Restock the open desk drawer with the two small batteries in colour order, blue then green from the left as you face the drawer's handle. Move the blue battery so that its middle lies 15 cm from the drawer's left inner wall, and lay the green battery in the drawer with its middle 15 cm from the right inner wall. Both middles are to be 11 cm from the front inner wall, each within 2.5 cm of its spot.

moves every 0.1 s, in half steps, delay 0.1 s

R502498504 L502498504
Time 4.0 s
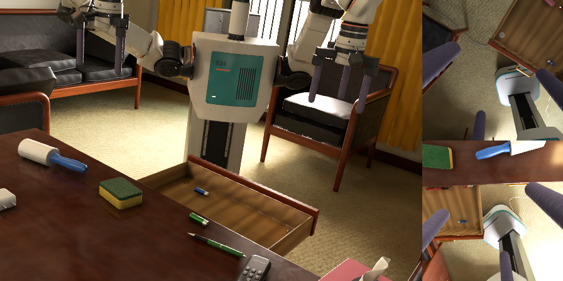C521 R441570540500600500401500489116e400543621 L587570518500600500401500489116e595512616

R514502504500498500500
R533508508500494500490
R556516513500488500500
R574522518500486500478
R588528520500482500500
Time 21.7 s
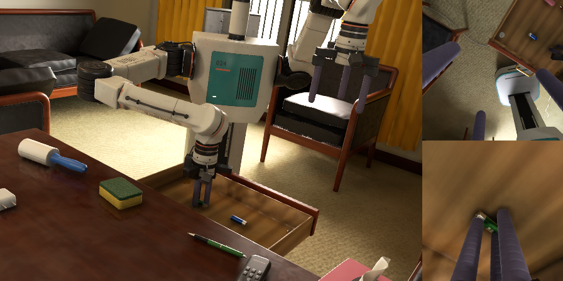C521 R511661538500600500437500422033e424590583 L587570518500600500401500489116e595512616

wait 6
R500498500
R501498498
hold
hold
R501494503
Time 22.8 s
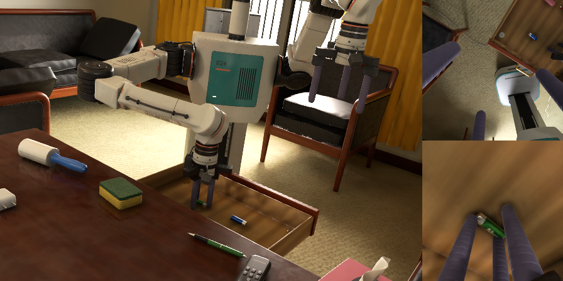C521 R512661538500600500437500422040e425590583 L587570518500600500401500489116e595512616

R501476503
R500452500
R499424502
R495404504500500500526
R486396503
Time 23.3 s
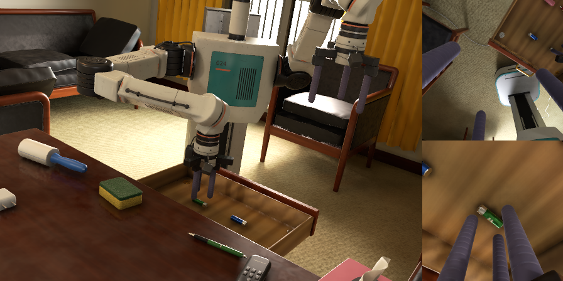C521 R511652538500600500437500422040e424585583 L587570518500600500401500489116e595512616

R479396503500500500540
R467396502500500500540
R457400503502500501540
R450410503
R444420501
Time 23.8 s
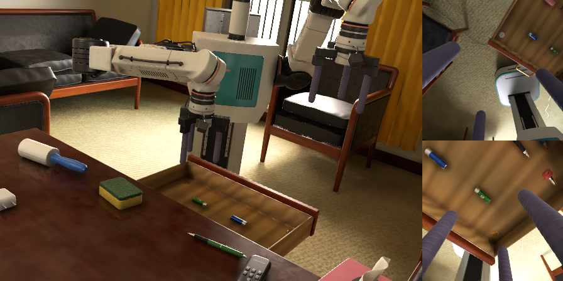C521 R504624538501600500437500422105e419571588 L587570518500600500401500489116e595512616

R447440504
R459458504
R479478503499500502500
hold
hold
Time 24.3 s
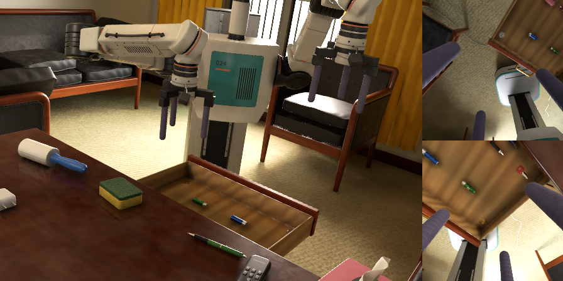C521 R492609539501600500437500422116e413564594 L587570518500600500401500489116e595512616

R502498501
hold
hold
hold
hold
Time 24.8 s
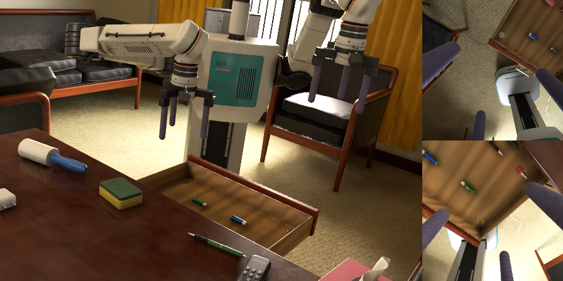C521 R492609539500600500437500422116e413564594 L587570518500600500401500489116e595512616

hold
hold
hold
hold
hold
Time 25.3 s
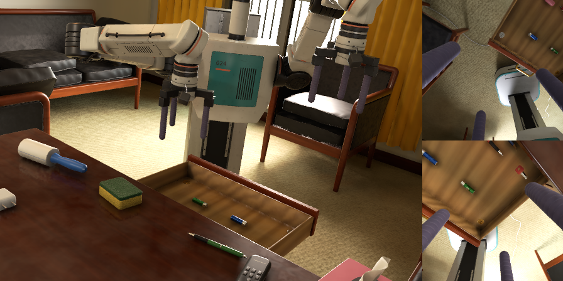C521 R492609539500600500437500422116e413564594 L587570518500600500401500489116e595512616

done
